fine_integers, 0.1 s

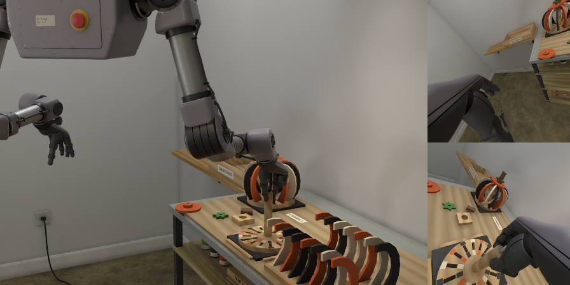R 414 -389 176, 1 2 -100, 98 -19 0, 19, tips 15 29 125, 22 63 126, 5 63 125, -12 43 55, -28 40 51. L 372 324 259, 0 0 -100, -100 0 0, 96, tips 15 12 123, 26 -105 124, 5 -106 125, -16 -106 122, -40 -102 103. Base. Camera -1172 -693 697, 93 28 -21, 29 -96 0
41359,-38882,17557,-24188,-19921,-231,1870,1453,2936,12481,2186,6308,12616,500,6303,12501,-1178,4288,5536,-2767,3981,5104,37212,32417,25938,-22215,22213,4,9600,1501,1196,12309,2592,-10542,12444,500,-10618,12530,-1612,-10633,12168,-3972,-10202,10319,0,0,0

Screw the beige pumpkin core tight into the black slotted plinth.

41416,-38810,17557,-28566,-13307,-43,384,1766,4407,12086,2088,5323,12311,500,5811,12313,-1168,4295,5524,-2726,3905,5094,37197,32422,25926,-22217,22219,2,9600,1500,1195,12310,2592,-10540,12445,500,-10617,12531,-1612,-10633,12168,-3972,-10201,10319,7,0,0
